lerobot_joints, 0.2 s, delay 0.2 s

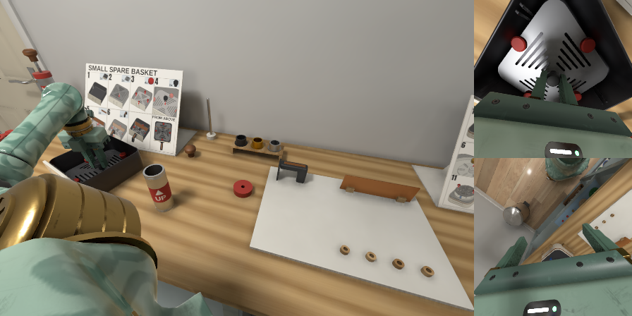R joints 143 50 -86 112 -106 146 -167, 347 -221 350, 0 0 -100, 0 100 0, 110. L joints 133 127 -97 81 116 -134 -127, 110 737 43, 1 1 -100, 79 -62 0, 24. Torso joints 280. Base. Head 52 37. Camera 144 69 448, 49 62 -61, 78 -62 0
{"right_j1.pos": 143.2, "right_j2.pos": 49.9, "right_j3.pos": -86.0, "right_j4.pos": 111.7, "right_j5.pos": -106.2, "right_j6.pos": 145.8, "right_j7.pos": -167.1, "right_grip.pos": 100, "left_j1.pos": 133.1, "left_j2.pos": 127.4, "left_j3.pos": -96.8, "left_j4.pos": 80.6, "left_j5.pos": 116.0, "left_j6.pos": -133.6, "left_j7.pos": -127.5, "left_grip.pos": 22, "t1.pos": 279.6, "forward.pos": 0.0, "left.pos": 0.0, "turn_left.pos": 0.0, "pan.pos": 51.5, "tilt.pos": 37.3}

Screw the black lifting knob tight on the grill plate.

{"right_j1.pos": 143.2, "right_j2.pos": 49.9, "right_j3.pos": -86.0, "right_j4.pos": 111.7, "right_j5.pos": -106.2, "right_j6.pos": 145.8, "right_j7.pos": -167.1, "right_grip.pos": 100, "left_j1.pos": 132.9, "left_j2.pos": 127.2, "left_j3.pos": -96.7, "left_j4.pos": 80.6, "left_j5.pos": 116.3, "left_j6.pos": -133.8, "left_j7.pos": -127.7, "left_grip.pos": 31, "t1.pos": 279.6, "forward.pos": 0.0, "left.pos": 0.0, "turn_left.pos": 0.0, "pan.pos": 51.5, "tilt.pos": 37.3}
